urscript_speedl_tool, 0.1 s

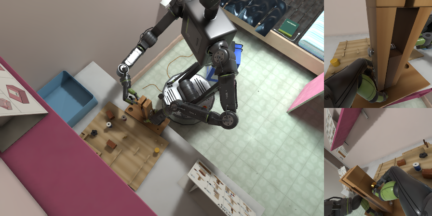R -128 1096 455, 80 26 -53, -56 1 -83, 0, tips 18 38 125, 17 52 126, 6 44 65, -10 42 57, -22 42 52. L -70 1221 415, -46 82 34, 59 0 81, 46, tips 16 -5 124, 22 -90 126, 7 -43 68, -10 -40 60, -22 -40 54. Base. Camera 1261, 1 93 36, 100 -1 0

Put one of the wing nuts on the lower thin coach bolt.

speedl(in_tool([0.000, 0.000, 0.000, 0.00, 0.00, 0.00]), a=5) # right
rq_move(255) # right
set_thumb([0.000, 0.000, 0.000]) # right
set_index([0.000, 0.000, 0.000]) # right
set_middle([0.000, 0.000, 0.000]) # right
set_ring([0.000, 0.000, 0.000]) # right
set_little([0.000, 0.000, 0.000]) # right
speedl(in_tool([-0.032, 0.004, -0.033, 0.00, 0.00, 0.00]), a=5) # left
rq_move(139) # left
set_thumb([0.000, 0.000, 0.000]) # left
set_index([-0.016, 0.007, -0.001]) # left
set_middle([0.000, 0.000, 0.000]) # left
set_ring([0.001, -0.004, 0.016]) # left
set_little([0.006, 0.000, 0.017]) # left
set_base([0.000, 0.000, 0.00])
